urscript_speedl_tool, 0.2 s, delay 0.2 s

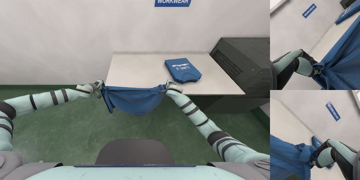R 250 544 456, 8 94 33, 23 -34 91, 0, tips 10 28 105, 18 41 105, 3 41 107. L -245 543 453, 8 94 33, -23 34 -91, 0, tips 12 -29 105, 18 -41 105, 4 -41 106. Base. Head 0 50. Camera 675, 0 79 62, 100 0 0

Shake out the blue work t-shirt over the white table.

speedl(in_tool([0.000, 0.000, 0.000, 0.00, 0.00, 0.00]), a=5) # right
rq_move(255) # right
set_thumb([0.000, 0.000, 0.000]) # right
set_index([0.000, 0.000, 0.000]) # right
set_middle([0.000, 0.000, 0.000]) # right
speedl(in_tool([0.001, -0.002, -0.002, 0.00, 0.00, 0.00]), a=5) # left
rq_move(255) # left
set_thumb([0.000, 0.000, 0.000]) # left
set_index([0.000, 0.000, 0.000]) # left
set_middle([0.000, 0.000, 0.000]) # left
set_base([0.000, 0.000, 0.00])
set_head([0.00, 0.00])
